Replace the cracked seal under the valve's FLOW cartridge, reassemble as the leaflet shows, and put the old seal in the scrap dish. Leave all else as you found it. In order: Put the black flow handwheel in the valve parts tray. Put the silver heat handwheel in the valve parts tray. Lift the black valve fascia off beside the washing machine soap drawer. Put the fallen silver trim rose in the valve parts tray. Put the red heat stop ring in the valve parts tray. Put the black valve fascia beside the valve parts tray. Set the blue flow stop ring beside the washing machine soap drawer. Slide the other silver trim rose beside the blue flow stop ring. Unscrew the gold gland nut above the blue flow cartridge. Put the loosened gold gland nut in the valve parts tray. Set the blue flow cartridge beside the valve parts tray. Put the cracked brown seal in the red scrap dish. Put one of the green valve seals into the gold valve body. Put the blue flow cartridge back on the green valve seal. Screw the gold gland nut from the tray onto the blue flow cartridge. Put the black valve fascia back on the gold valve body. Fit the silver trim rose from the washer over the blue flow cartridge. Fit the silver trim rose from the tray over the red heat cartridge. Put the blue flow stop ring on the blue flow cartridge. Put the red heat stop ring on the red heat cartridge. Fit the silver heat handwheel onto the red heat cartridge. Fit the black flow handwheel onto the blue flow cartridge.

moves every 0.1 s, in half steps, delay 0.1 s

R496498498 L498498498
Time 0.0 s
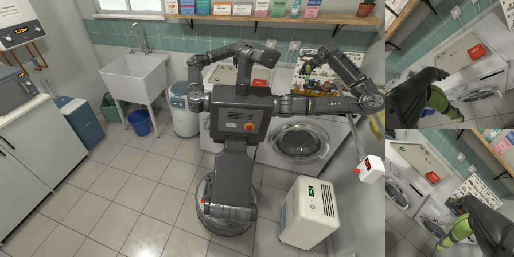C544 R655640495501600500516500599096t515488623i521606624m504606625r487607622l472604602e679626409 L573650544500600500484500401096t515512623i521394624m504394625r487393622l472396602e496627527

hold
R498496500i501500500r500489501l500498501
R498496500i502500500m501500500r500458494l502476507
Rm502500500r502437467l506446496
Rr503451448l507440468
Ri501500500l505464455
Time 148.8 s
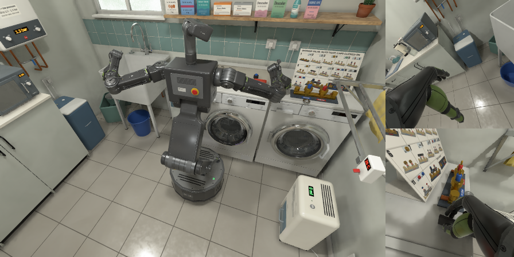C544 R670701570519592536589500454026t515526625i524568626m507567625r490540566l478539560e619663491 L332672582500600500599500489096t515512623i521394624m504394625r487393622l472396602e367645505

R502464500t500497500
R500458500
R500460502
R502476500
hold
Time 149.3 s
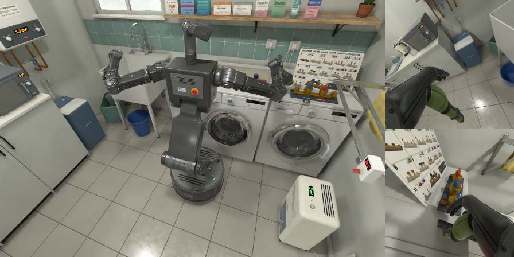C544 R670692570519592536589500454036t515521625i524573626m507572625r490540566l478539560e619661492 L332672582500600500599500489096t515512623i521394624m504394625r487393622l472396602e367645505

hold
R500500502
hold
Re493518505
Re486538512
Re480552518
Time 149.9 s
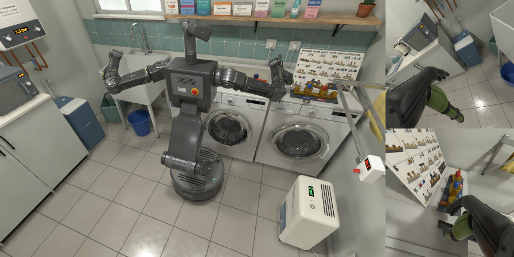C544 R670691570518592536589500454036t515521625i524573626m507572625r490540566l478539560e619662492 L332672582500600500599500489096t515512623i521394624m504394625r487393622l472396602e367644505

R502500500e475558523
Re470558529
Re468554532
Re465552536
R502498500e461550541
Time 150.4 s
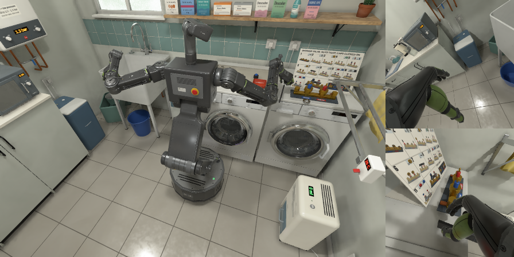C544 R670691570518592536589500454036t515521625i524573626m507572625r490540566l478539560e612677499 L332672582500600500599500489096t515512623i521394624m504394625r487393622l472396602e367645505

Re458546545
Re458540549
Re464530542
hold
R500500500
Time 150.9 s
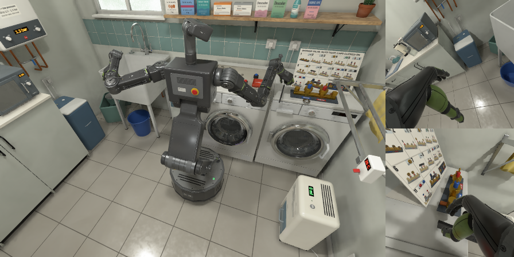C544 R670692570518592536589500454036t515521625i524573626m507572625r490540566l478539560e601688511 L332672582500600500599500489096t515512623i521394624m504394625r487393622l472396602e367645505

hold
hold
R500500498500500498500
R494498483506500497500
R486496464515500494500
R476496447523500491500
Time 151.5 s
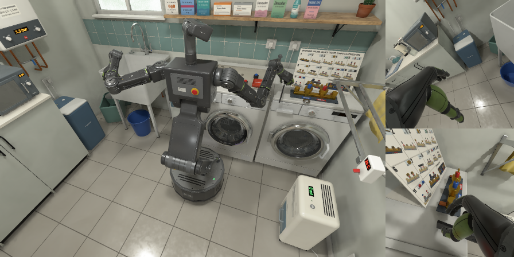C544 R669691568520591537589500454036t515521625i524573626m507572625r490540566l478539560e600690509 L332672582500600500599500489096t515512623i521394624m504394625r487393622l472396602e367645505

R470496432528500487500
R469498428530500486500
R471502430532500484500
R470506432532500484500
R470508434532502484500
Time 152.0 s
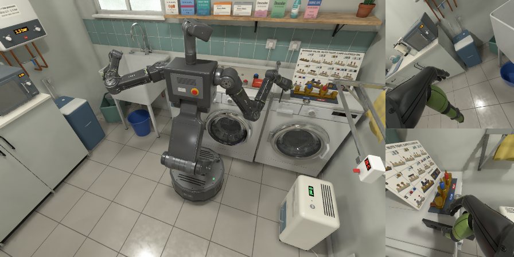C544 R661690552530575560589500455036t515521625i524573626m507572625r490540566l478539560e586703490 L332672582500600500599500489096t515512623i521394624m504394625r487393622l472396602e367645505

R472512436532502484500
R473516440530500484500e397520437
R476522447530500484500e402506431
R479528455532502484500e409498436
R487544472532500486500e416498463
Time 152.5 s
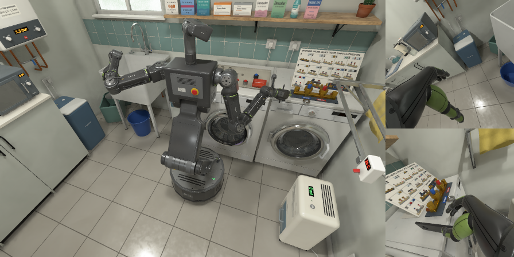C544 R653692535539548578590500455036t515521625i524573626m507572625r490540566l478539560e558711472 L332672582500600500599500489096t515512623i521394624m504394625r487393622l472396602e367645505

R495558489528500487500e428502493
R500556500519500490500
R502546502513500494500
R502524500
hold
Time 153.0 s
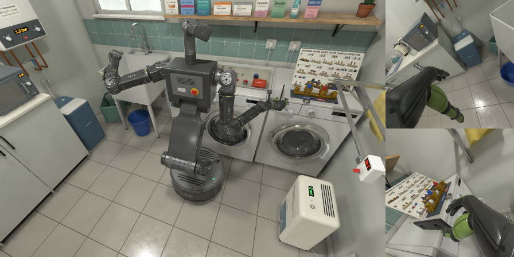C544 R652704531543525587590500455036t515521625i524573626m507572625r490540566l478539560e543711468 L332672582500600500599500489096t515512623i521394624m504394625r487393622l472396602e367645505

R502502502
hold
hold
hold
R504500502
R506500503
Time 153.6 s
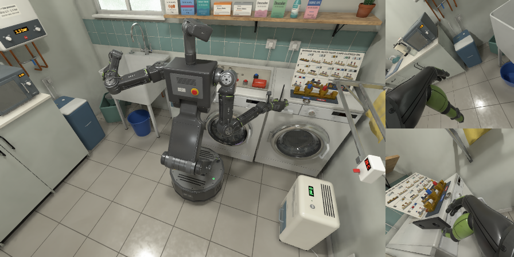C544 R651705532543525587589500455036t515521625i524573626m507572625r490540566l478539560e542711468 L332672582500600500599500489096t515512623i521394624m504394625r487393622l472396602e367645505

hold
hold
hold
R503504510t500506500i500494500m500495500
R503508521
R507508525t500506500i500493500m500495500
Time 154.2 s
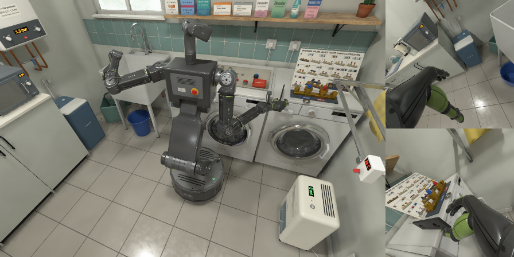C544 R652705532543525587589500455034t515522625i524571626m507571625r490540566l478539560e542711469 L332672582500600500599500489096t515512623i521394624m504394625r487393622l472396602e367645505

R509506523t500503499i500497499m500498499
R510502519t501511497i499494498m499495498r500500498l501500498
R510500515t500504499i500497499m500498499r500500499l501500500
R507500511t501510498i499494499m500495499r500500498l500500498
Rt502516495i499491498m500492498r500500497l500500497
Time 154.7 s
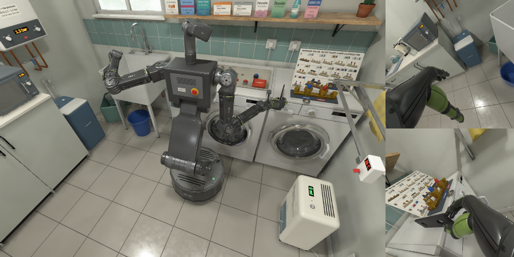C544 R654706538543525587589500455014t515534623i524562624m506564624r490540565l479539559e544713475 L332672582500600500599500489096t515512623i521394624m504394625r487393622l472396602e367645505

Rt500495501i500503501m500502501r500500501l500500501
Rt499489503i501506502m500504502l500500502
Rt499488503i501507501m500505502
Rt499495501i500502500m500501501r500500501
Rt500506500i500495500m500495500
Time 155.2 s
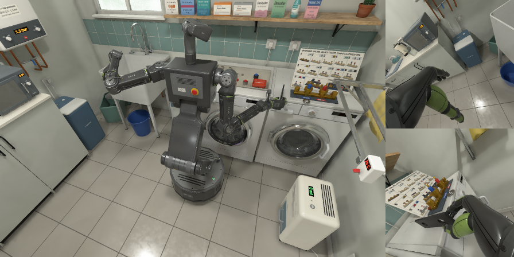C544 R654707538543525587589500455020t515529624i524564626m506564625r490540566l479539559e544713475 L332672582500600500599500489096t515512623i521394624m504394625r487393622l472396602e367645505

R504502500t500507500i500495500
Rt500506500i500495500m500494500
Rt500505500i500494500m500495500
Rt500505500m500495500
Rt500505500i500494500
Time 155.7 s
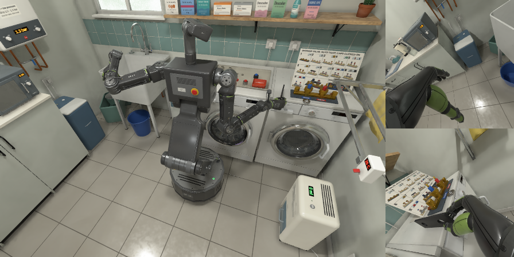C544 R654707538543525587589500455007t515536625i524558626m506558626r490540566l478539559e544713475 L332672582500600500599500489096t515512623i521394624m504394625r487393622l472396602e367645505

Rt500502499i500498499m500498499
R502500502t501511496i498495498m499495497r500500499l500500499
Rt502520492i497491496m499491495r500500497l501500497
R502496500t503525489i497488495m499489494
R502488498r500500497l501501497
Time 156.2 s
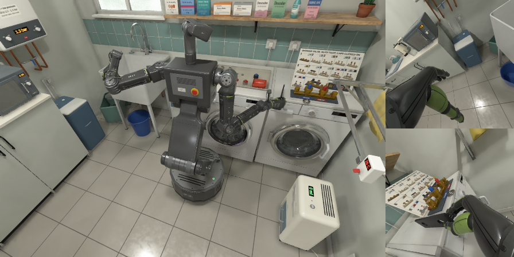C544 R654707538543525587589500455003t515538624i523556626m506556625r490540564l479539557e544713475 L332672582500600500599500489096t515512623i521394624m504394625r487393622l472396602e367645505

R501480494m499488494r500500497
R501472490t503523490r500500497l500500498
R501468488r500500497l500500498
R499470490
R501478492m500489495r500501497l500501498
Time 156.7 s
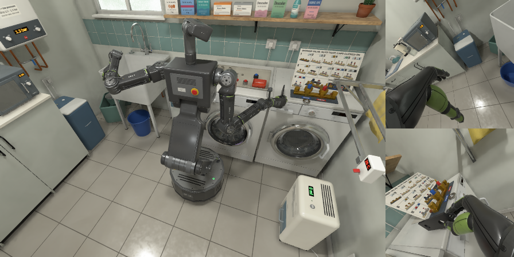C544 R654701536543525587589500455002t515538624i523556626m505555625r490540560l479540554e546712473 L332672582500600500599500489096t515512623i521394624m504394625r487393622l472396602e367645505

hold
hold
R502500502i498487495r499501499l500501498
hold
hold
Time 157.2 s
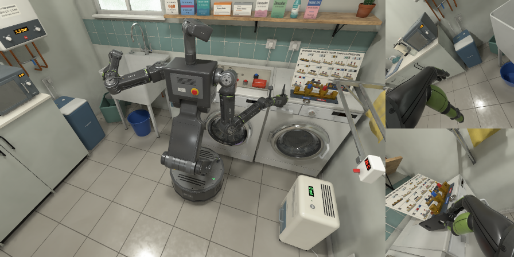C544 R653698535543525587589500455002t515538624i523556626m506555625r490541557l478541552e546712472 L332672582500600500599500489096t515512623i521394624m504394625r487393622l472396602e367645505

R501480490t502523490r500502499
R501458476498500502500
R504442456491500507500e537478446
R505436442482500512500e554466426
R506442436474500515500e564456421
